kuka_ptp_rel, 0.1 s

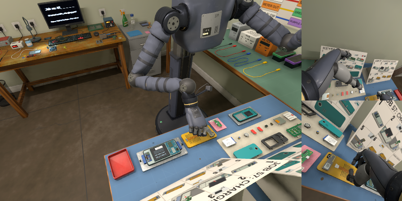R joints 1 38 -14 123 16 -76 36, 467 -276 51, 3 -1 -100, 100 -9 4, 5, tips 18 32 106, 18 62 107, 6 44 74, -10 40 66, -21 39 59. L joints 56 28 -24 103 -119 76 -109, 608 80 398, 5 -83 -55, -99 -10 5, 96, tips 15 12 123, 21 -106 124, 4 -106 125, -13 -107 122, -28 -104 102. Torso joints 723. Base. Camera 793 -621 680, -68 26 -69, 41 91 -5

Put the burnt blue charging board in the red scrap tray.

R: PTP_REL {A1 -1.75, A2 2.42, A3 2.85, A4 -1.14, A5 3.15, A6 2.45, A7 -1.40}
R: GRIP(3.6)
R: SET_thumb({thumb_x 0.0, thumb_y 1.0, thumb_z -0.6})
L: PTP_REL {A1 -0.03, A2 0.03, A3 0.04, A4 -0.02, A5 0.05, A6 -0.02, A7 -0.05}
